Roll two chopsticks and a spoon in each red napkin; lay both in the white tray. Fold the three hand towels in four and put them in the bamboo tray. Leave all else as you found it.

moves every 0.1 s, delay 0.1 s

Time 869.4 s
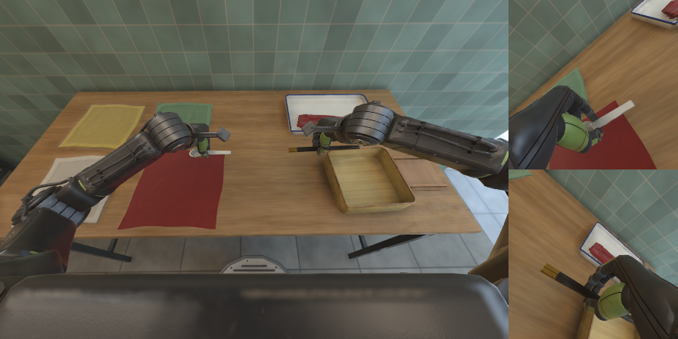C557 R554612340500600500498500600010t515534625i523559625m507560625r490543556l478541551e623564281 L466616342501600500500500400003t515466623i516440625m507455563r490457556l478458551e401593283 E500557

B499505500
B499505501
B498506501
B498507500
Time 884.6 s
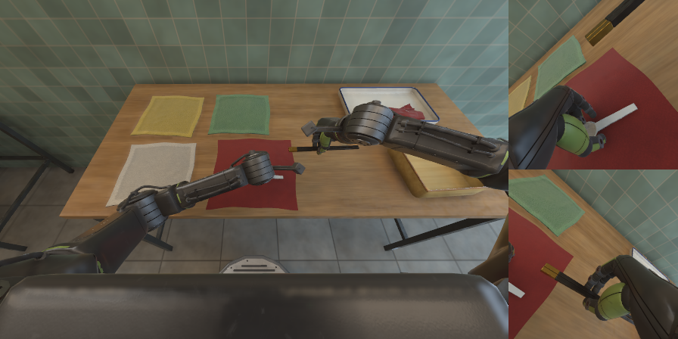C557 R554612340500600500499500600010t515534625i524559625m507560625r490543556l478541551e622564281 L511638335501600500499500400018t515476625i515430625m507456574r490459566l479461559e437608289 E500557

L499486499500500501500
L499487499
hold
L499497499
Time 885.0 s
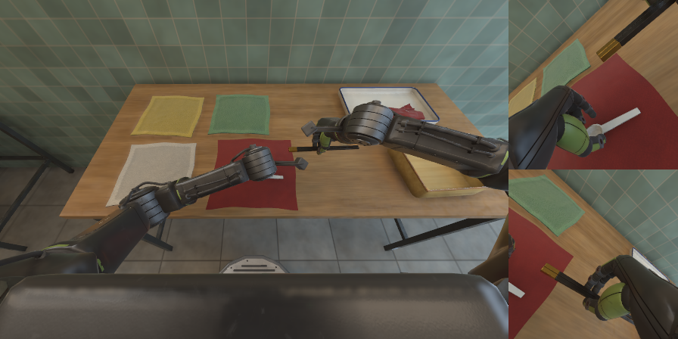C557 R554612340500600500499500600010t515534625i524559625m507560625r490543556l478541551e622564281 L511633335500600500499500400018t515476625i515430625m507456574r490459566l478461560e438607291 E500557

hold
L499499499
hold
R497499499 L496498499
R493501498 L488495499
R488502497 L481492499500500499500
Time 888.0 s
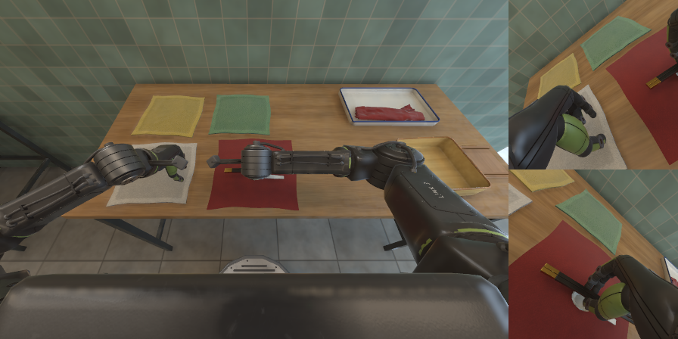C557 R503633334500600500501500600010t515534625i524559625m507560625r490543556l478541551e579584305 L449621327507600500498500400019t515476625i515430626m507456574r490459566l478461560e381583259 E500557

hold
hold
R501499499
hold
hold
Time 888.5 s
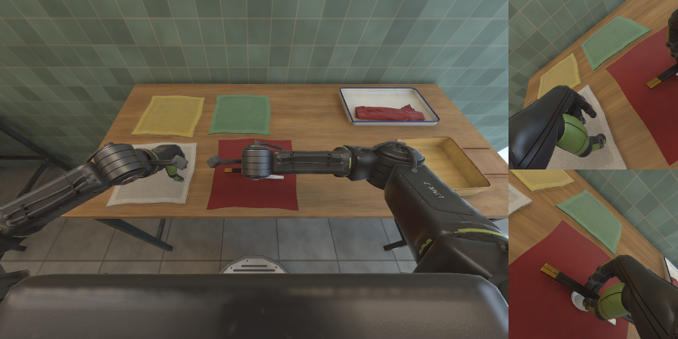C557 R503633334500600500501500600010t515534625i524559625m507560625r490543556l478541551e579584305 L448621327507600500499500400019t515476625i515430626m507456574r490459566l478461560e381583259 E500557

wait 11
Ri498492498
hold
hold
hold
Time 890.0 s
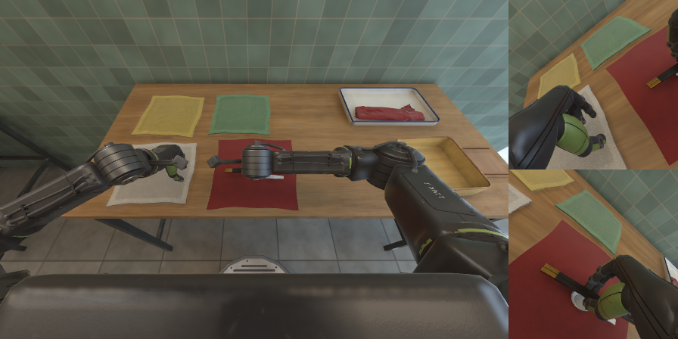C557 R503633334500600500501500600010t515534625i523559626m507560625r490543556l478541551e579584305 L448621327507600500499500400019t515476625i515430626m507456574r490459566l478461560e381583259 E500557

hold
hold
Rm499494498
hold
Rm499493497
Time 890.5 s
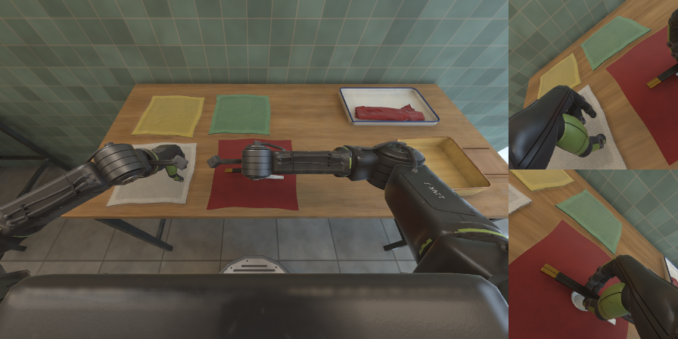C557 R503633334500600500501500600010t515534625i523559626m507560625r490543556l478541551e579584305 L448621327507600500499500400019t515476625i515430626m507456574r490459566l478461560e381583259 E500557

hold
hold
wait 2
R501502499
R502505499
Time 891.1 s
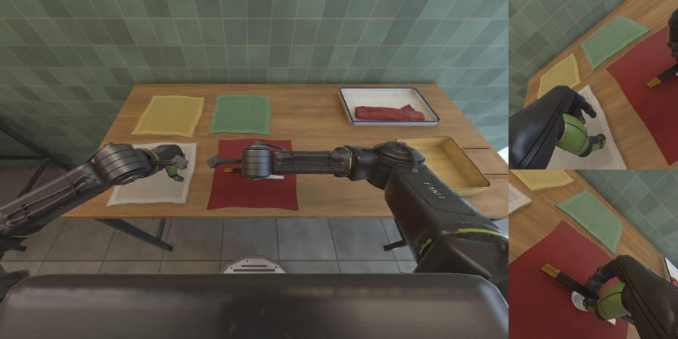C557 R503633334500600500501500600010t515534625i523559626m506560625r490543556l478541551e579584305 L448621327507600500499500400019t515476625i515430626m507456574r490459566l478461560e381583259 E500557

R502507499501501500500
R502508499
R501508499500501501500
R501506499500501501500
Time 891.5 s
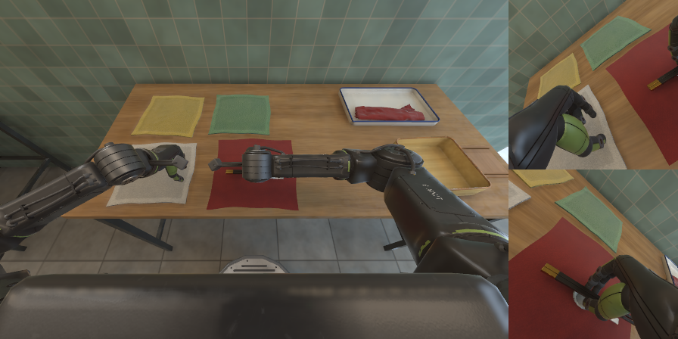C557 R504636334500600500502500600010t515534625i523559626m506560625r490543556l478541551e579586304 L448621327507600500499500400019t515476625i515430626m507456574r490459566l478461560e381583259 E500557

R501503499
hold
Rt501515495
hold
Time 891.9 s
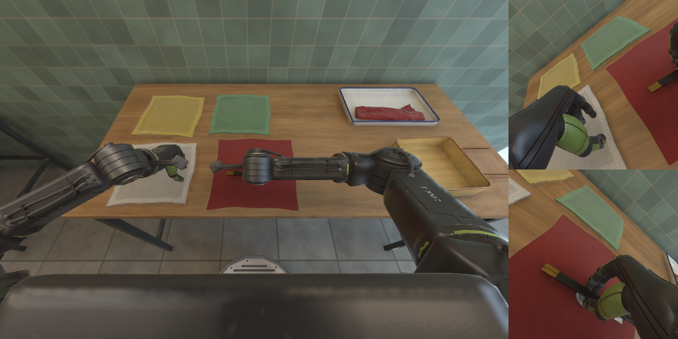C557 R504638334500600500503500600010t515534625i523559626m506560625r490543556l478541551e579587303 L448621327507600500499500400019t515476625i515430626m507456574r490459566l478461560e381583259 E500557

hold
R501500500
R501501500
R501502500500501499500
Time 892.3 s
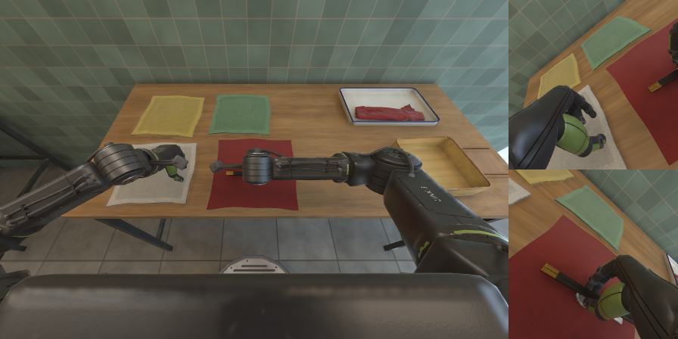C557 R504638334500600500503500600010t515534625i523559626m506560625r490543556l478541551e579587303 L448621327507600500499500400019t515476625i515430626m507456574r490459566l478461560e381583259 E500557

R501503499
R500503499500500500500
R501502499
R501501499
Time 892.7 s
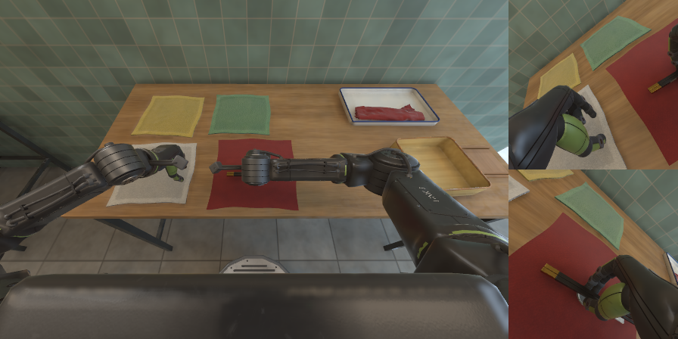C557 R504640334500600500504500600010t515534625i523559626m506560625r490543556l478541551e579588303 L448621327507600500499500400019t515476625i515430626m507456574r490459566l478461560e381583259 E500557

R501502499
Ri499491497
R501499499
hold
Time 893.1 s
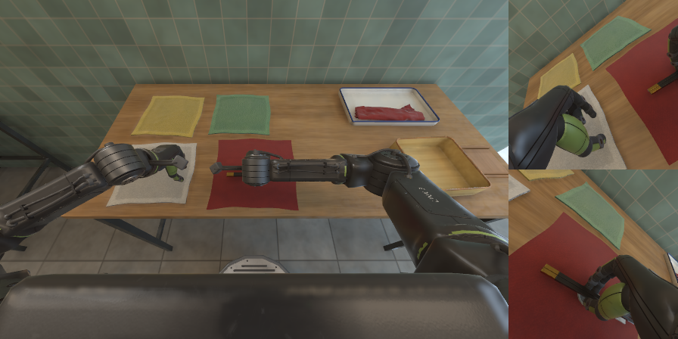C557 R504640334500600500503500600010t514534625i523559626m506560625r490543556l478541551e579588303 L448621327507600500499500400019t515476625i515430626m507456574r490459566l478461560e381583259 E500557

hold
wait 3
R501499498t501512496i499493498m500495498
Rt500505499i500497499m500498499
R501498498t500499500i500501500m500501500
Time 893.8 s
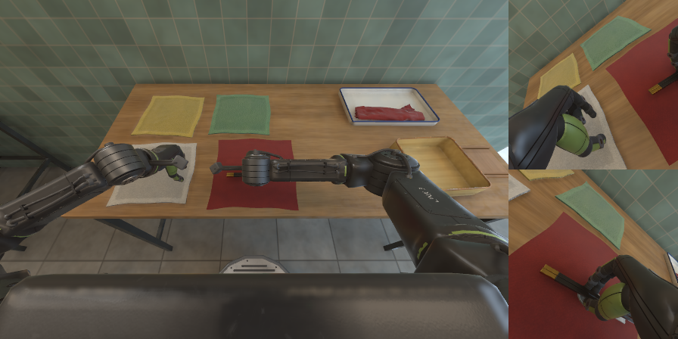C557 R504640334500600500504500600011t514534625i524559626m507560625r490543556l478541551e579588303 L448621327507600500499500400019t515476625i515430626m507456574r490459566l478461560e381583259 E500557

Rt500497500i500503500m500503500
Rt500496500i500505500m500505500
hold
Ri500503500m500501500r500498502l500499501
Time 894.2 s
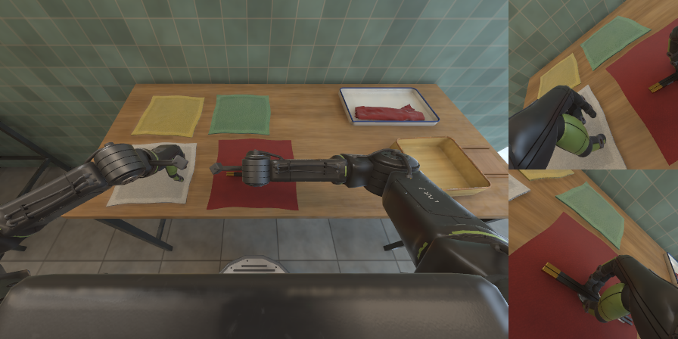C557 R504640334500600500504500600019t514530625i524563626m507564625r490543556l478541551e579588303 L448621327507600500499500400019t515476625i515430626m507456574r490459566l478461560e381583259 E500557

Rt501499500r500499504l500499503
Rr500497505l501497504
Rt501500500r500499506l501499505
hold
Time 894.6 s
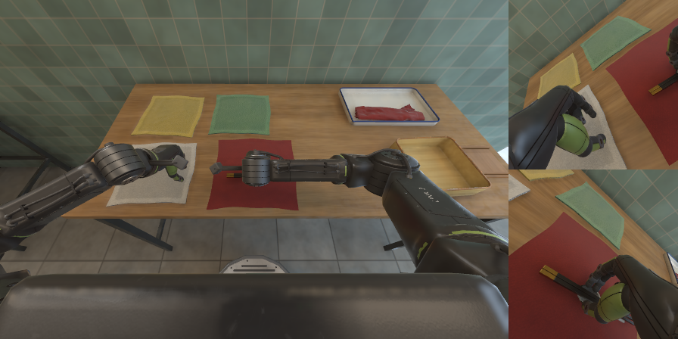C557 R504640334500600500504500600021t515529625i524565626m506564625r490540561l479539555e579588303 L448621327507600500499500400019t515476625i515430626m507456574r490459566l478461560e381583259 E500557

Ri500499499r500501503l500500503
Rr500500502
R501495499r500500502l500500502
R501490499
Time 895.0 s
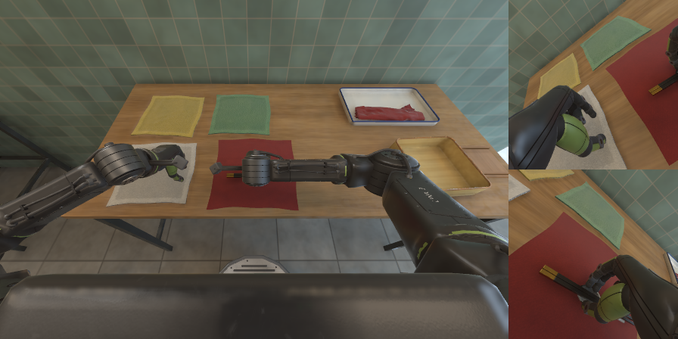C557 R504639334500600500503500600020t515529625i524564625m506564625r490540565l478539559e579588303 L448621327507600500499500400019t515476625i515430626m507456574r490459566l478461560e381583259 E500557

R501488499500500501500
R501488500
R501488500
R501489499
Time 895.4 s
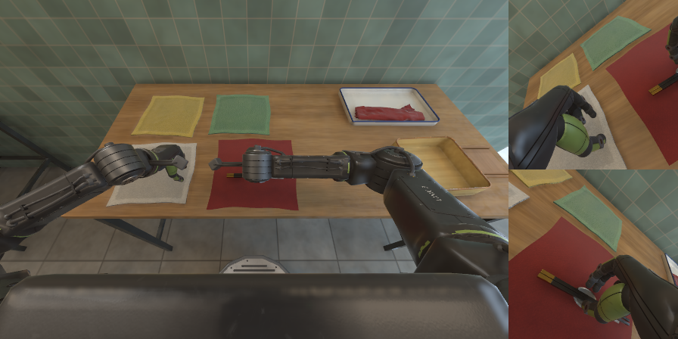C557 R504635334500600500504500600020t515529625i524564625m506564625r490541566l478539559e579587304 L448621327507600500499500400019t515476625i515430626m507456574r490459566l478461560e381583259 E500557

R501493499
R501497499
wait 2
Lt500502500i500498500
Lt500509501i501489501m499500511
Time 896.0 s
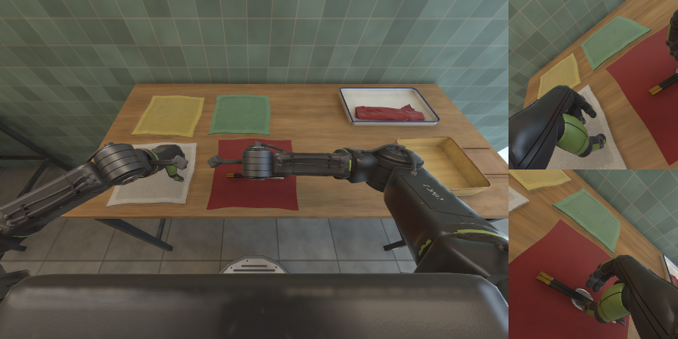C557 R504633334500600500503500600020t515529625i524564625m506564625r490541566l478539559e579586304 L448621327507600500499500400019t515476625i515430626m507456574r490459566l478461560e381583259 E500557

Lt500521501i503478501m498490531
Lt500529499i506472499m498459546
Lt500526497i506479498m499447537
Li506487497m502457517
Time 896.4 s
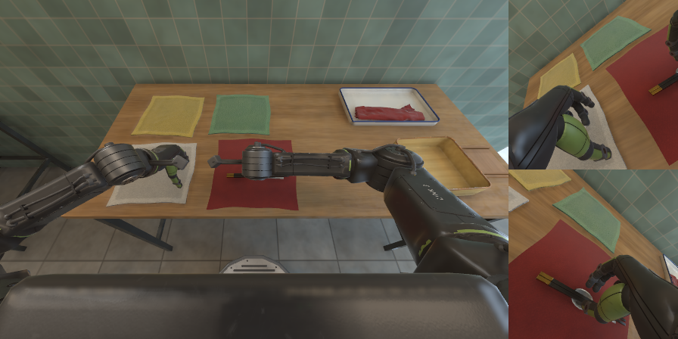C557 R504633334500600500503500600020t515529625i524564625m506564625r490541566l478539559e579586304 L448621327507600500499500400070t515502625i520403626m504431618r490459566l478461560e381583259 E500557

Lm502473502
hold
Li500497499
Rt500499499i500501500m500501500 Lt500498501i500499500m500500499
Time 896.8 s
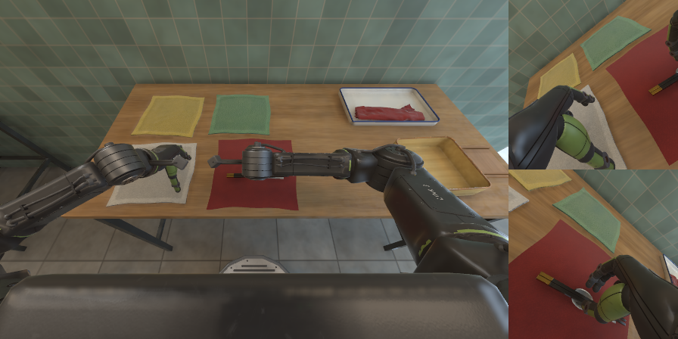C557 R504633334500600500503500600020t515529625i524564625m506564625r490541566l478539559e579586304 L448621327507600500499500400096t515512623i524398625m506394625r490459566l478461560e381583259 E500557

R506497497t500489499i500512500m500511500 L502499497t500483502i500510500m500512500
R515494493499499500500t500489500m500511500 L504500495m500512500
R523492490 L506502492499500501500t500488500i500510499m500512500
R525493488499499500500e524493494 L509503491t500492499i500510499m500512500
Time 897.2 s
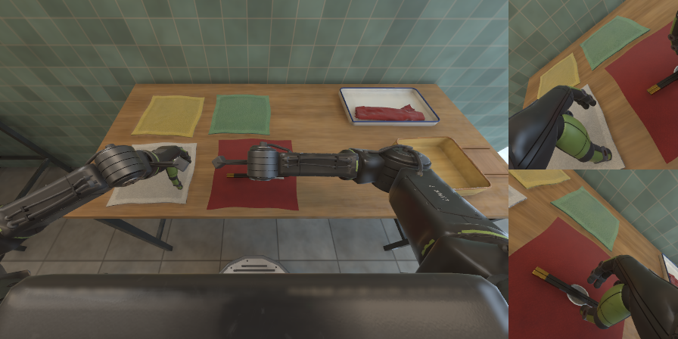C557 R509631331500600499503501600041t515519624i524575625m507575625r490541566l478539559e585585303 L450621325507600499499499400073t515496625i524409626m506406625r490459566l478461560e381584259 E500557

R525495486499499500500e525493493 L511505491t500490500i500511500m500512500
R526496486 L512507491t500489500i500512500m500512500
R525497485 L514507491499500501500t500496500i500505500m500505500
R524498485500499500500 L516507491t500498500i500504500m500505500
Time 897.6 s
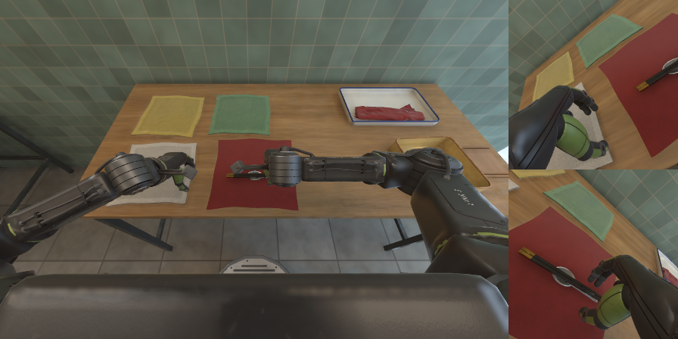C557 R518629326500600499502501600043t515518625i524576625m507575625r490541566l478539559e593583300 L454624322506600499499499400050t515485625i524421625m506420625r490459566l478461560e383587260 E500557

R523502485 L518509492500500501500t500501500i500501500m500501500
R522505484 L521511491t500496500i500503500m500503500r500500499l500500499
R521507484 L523512491t500500499i501500500m500501500r500501500l501500500
R519509484 L524512492500500501500t501495499i500503499m500503499r500500499l501500500
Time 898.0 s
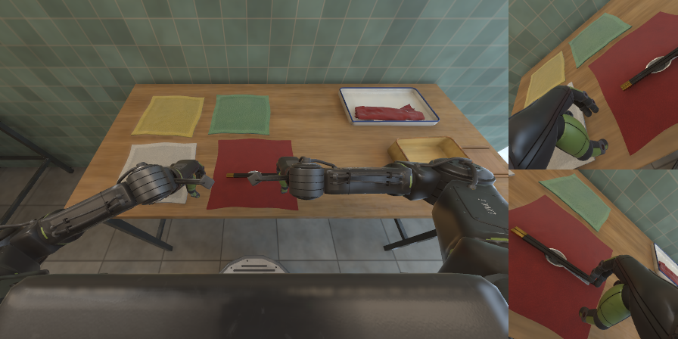C557 R528631319500600499501501600043t515518625i524576625m507575625r490541566l478539559e603582293 L462629318505600498498498400046t515484625i524424625m506423625r490460565l478461559e389594262 E500557

R516511486 L524512493t500499500i500499500m500501500r500500501
R513512487e512499489 L524512494i500499500
R509508490 L517509495
R504502495
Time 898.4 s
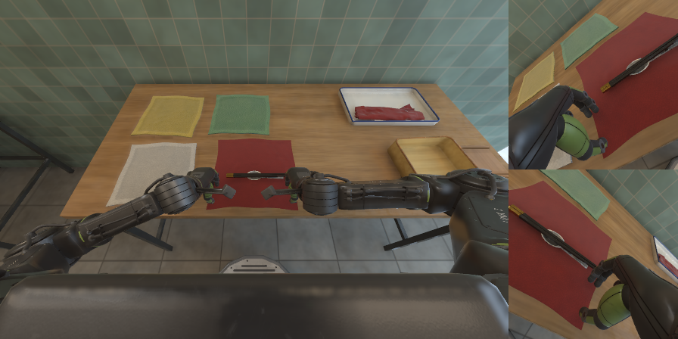C557 R534636314499600498501502600043t515518625i524576625m507575625r490541566l478539559e610583287 L472634316504600498498498400044t515482624i524424625m506424625r490460566l479461559e398603265 E500557

L501500499
hold
hold
hold
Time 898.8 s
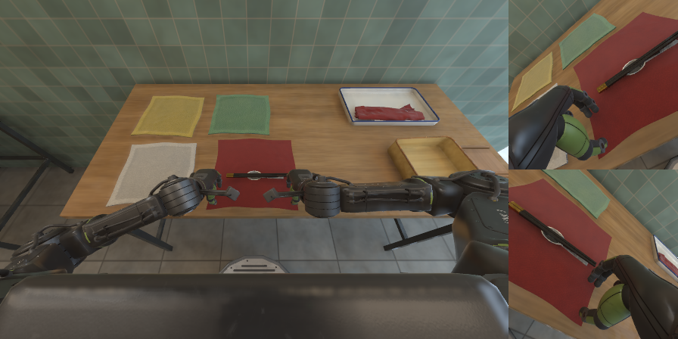C557 R535636313500600498501502600043t515518625i524576625m507576625r490541566l478539559e611583286 L473635315504600498498498400044t515483624i524424625m506424625r490460566l479461559e400605265 E500557

R500502499 L499502499
R499506499 L499505499
R499507499500500499500 L500506499500499501500
R499506499 L500506499
R500506499 L500505499
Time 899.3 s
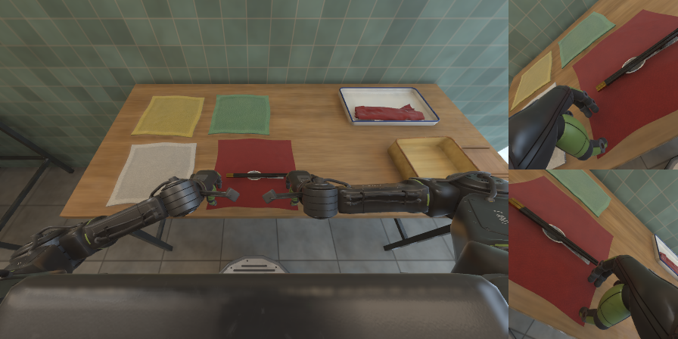C557 R535638313500600498501502600043t515518625i524576625m507576625r490541566l478539559e610584286 L472637316503600498499498400044t515483624i524424625m506424625r490460566l479461559e400605265 E500557

R500506499 L499505499
R500506499 L499506499e497498499
R499506499 L500506499
R499504499 L500502499
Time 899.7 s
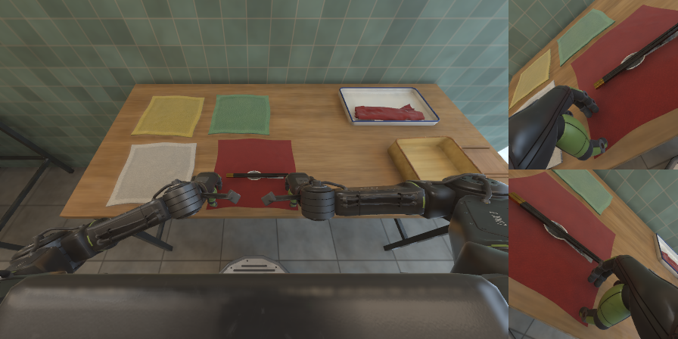C557 R534641313500600498501502600043t515518625i524576625m507576625r490541566l478539559e610585285 L472640315503600498499498400044t515483624i524424625m506424625r490460566l479461559e399605264 E500557

hold
L500499499
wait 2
R500500499 L500500499
R500501499 L500501499
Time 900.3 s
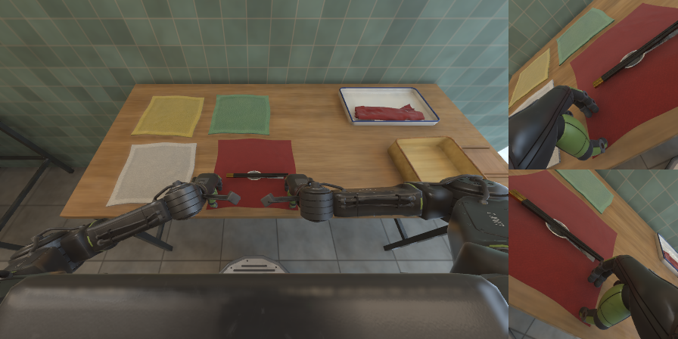C557 R534643313500600498501502600043t515518625i524576625m507576625r490541566l478539559e610586285 L472641315503600498499498400044t515483624i524424625m506424625r490460566l479461559e399605264 E500557

R500502499 L500502499
R500502499 L500502499
R500502499 L500502499
R501503499 L500502499
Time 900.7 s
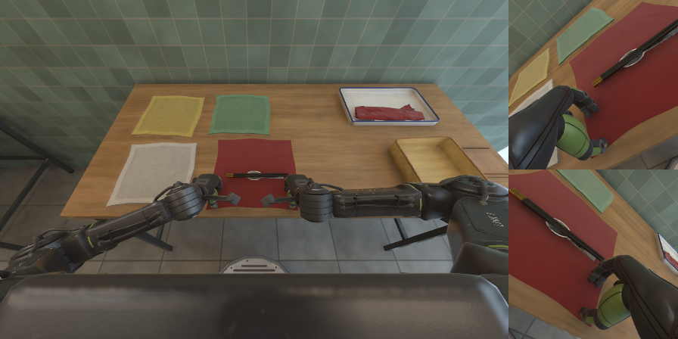C557 R534643313500600498501502600043t515518624i524576625m506575625r490541566l478539559e610586285 L472642316503600498499498400044t515483624i524424625m506424625r490460566l479461559e399606263 E500557

L500503499m500499500
R501502499
Rm500501501
Lm501499501
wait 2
Rt500506500i500496501m500495500 Lt500495500i500504500m500504501
R500502500
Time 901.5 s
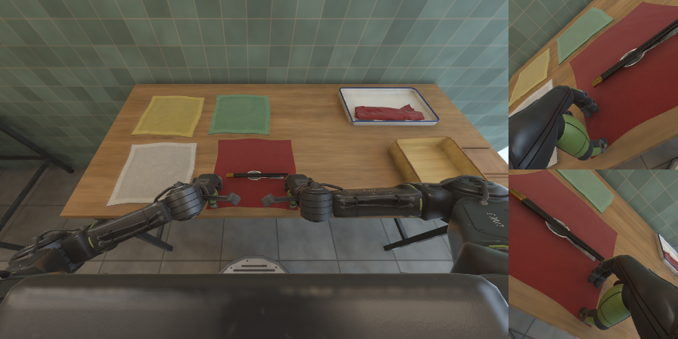C557 R534643313500600499501501600043t515517625i524576625m506575625r490541566l478539559e610586285 L472642316503600499499499400044t515483624i524424625m507425625r490460566l479461559e399606263 E500557

Ri500496500m500495500 L500502500t500495500i500504500
R500502500t500505500i500494500m500495500 Lt500496500i500504500m500504500
R501502500t500505500i500494500m500495500 L500502500t500496500i500504500m500504500
Rt500505500i500494500m500495500 L500502500t500495500i500504501m500504501
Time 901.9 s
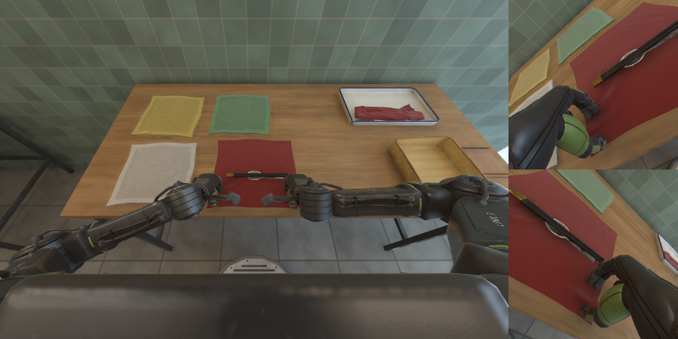C557 R534643314500600499501501600032t515522625i524570626m506568625r490541566l478539559e610586285 L472642316503600499499499400033t515478625i524429625m507430625r490460566l479461559e399606264 E500557

R501502500t500506500i500494500m500495500 Lt500495500i500504501m500504501
R500502501t500506500i500494500m500495500 L500502501t500495500i500505500m500504501
Rt500507500i500494500m500495500 Lt500495500i500507499m500505500
R500502500t500506500i500493500m500495500 Lt500495500i500507500m500505500
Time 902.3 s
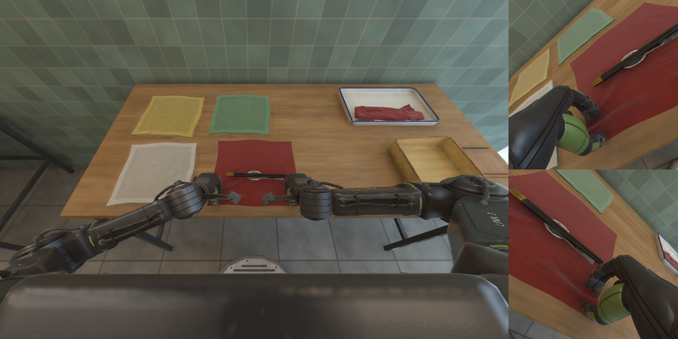C557 R534643314500600499501501600021t515527625i524564626m506562625r490541566l478539559e610586285 L472642317503600499499499400024t515473625i524434626m507434625r490460566l479461559e399606264 E500557

R501502500t500507500i500493500m500495500 L500502500t500495500i500505500m500505500
Rt500508499i500493499m500495500 Lt500494500i500505500m500505500
R501502501t500508499i500493499m500495500 L500502501t500494500i500506500m500505501
Rt500507500i500493500m500494500 L499502501t500494500i500506500m500505501
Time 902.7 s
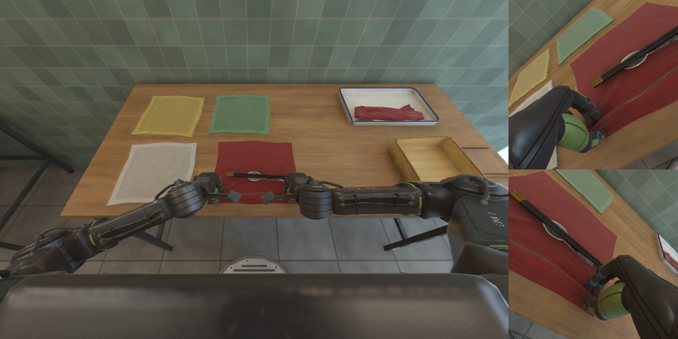C557 R534643315500600498501502600006t515534625i524555626m506555626r490541566l478539559e610586285 L472642317503600498499498400011t515468625i524442626m507442625r490460566l479461559e399606264 E500557

Rt500506500m500494500 L499502501t500493499i500506499m500505500
R500502501t501507500i499495499m500494500 L499501501t500493499i500506499m500505500
R501502502t501509499 L500501501t500494499i500505499m500505500
Rt501510497m499496498 L500502501t500494500i499505499m500505500
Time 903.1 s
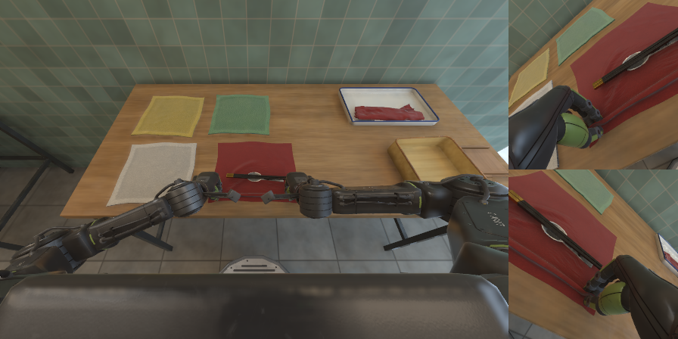C557 R534643315500600498501502600000t514537626i524550626m507550626r490541566l478539559e610586286 L472642318503600498499498400000t515462625i525448625m507448625r490460566l479461559e399605264 E500557

R501502501t502518494i498493498m499493496r500500498l501500498 L500502501t500495498i499502499m500501499
Rt502524491i497490496m498490494r500500497 L500502501t501487496i498505498m499504498r500500498l500500499
R501502501t502524491i497490496m499489494l501500497 Lt501480493i497509497m499508496r500500497l500500497
R501502501r500500497 L499501501t502478492i497510496m499509496r500500497
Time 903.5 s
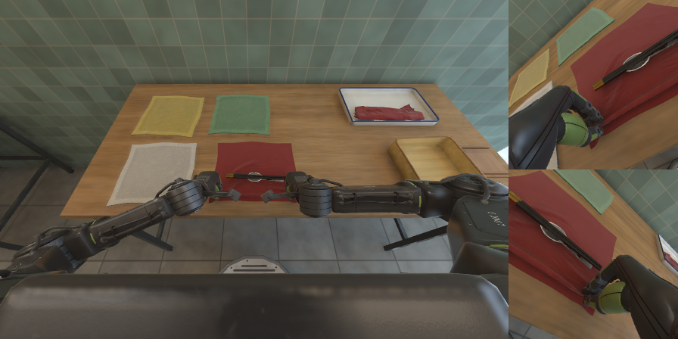C557 R534643316500600498501502600000t515538626i524549625m506550626r490541564l479539558e610586286 L472642318503600498499498400000t515462625i525449625m507450625r490460566l479461559e400606265 E500557

R501502501r500500497l501500498 L499501501r500500497l501500497
Rt501524491r500500497l500500498 L499502501r500500497
Rr500500497l500500498 Lr500500497l501499498
Rl500500498 Lr500500497l500500498
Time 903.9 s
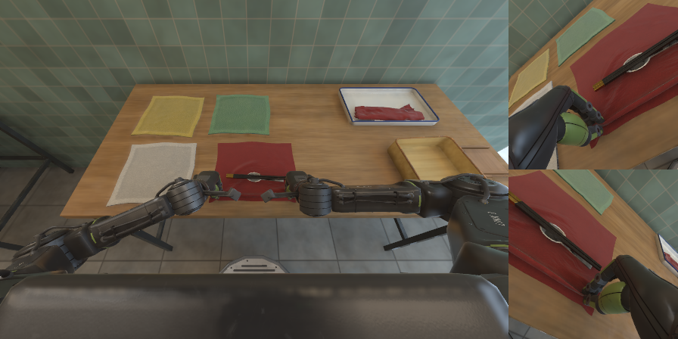C557 R534643316500600498501502600000t516538626i525548625m508549626r490540561l479539555e609586286 L472642319503600498499498400000t516462625i525451625m507451625r490460562l479461556e400606265 E500557

Rr500501497l500501498 Ll500500498
Rl500501498 Lr500499497l500500498
Ll500499498
Rr499501499l500501499
